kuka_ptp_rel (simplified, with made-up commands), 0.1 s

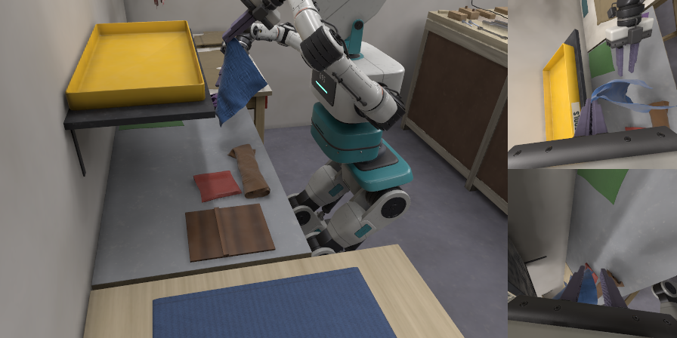R joints 85 82 -66 127 -73 53 -72, 450 -189 183, 49 63 -61, -67 -18 -72, 37. L joints 131 11 -73 91 89 -88 -11, 449 -84 395, 67 -32 -67, -71 1 -71, 2. Torso joints 210. Base. Camera 657 1172 756, -19 -80 -56, -97 22 1

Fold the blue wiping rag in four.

R: PTP_REL {A1 -0.69, A2 0.84, A3 -0.14, A4 -0.04, A5 1.40, A6 -1.31, A7 2.18}
L: GRIP(0.0)
